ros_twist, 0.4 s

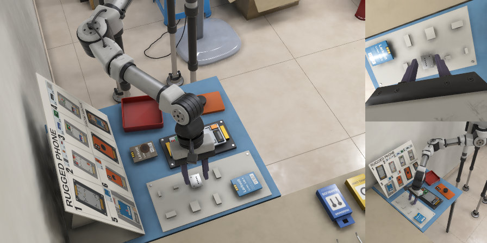R 885 -116 44, 35 -2 -94, -7 -100 0, 44. Camera 1444 -333 1126, -56 18 -81, 34 94 -2

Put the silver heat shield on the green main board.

twist: {linear: {x: 0.002, y: -0.002, z: -0.019}, angular: {x: 0.02, y: -0.02, z: 0.02}}
gripper: {position: 0.044}
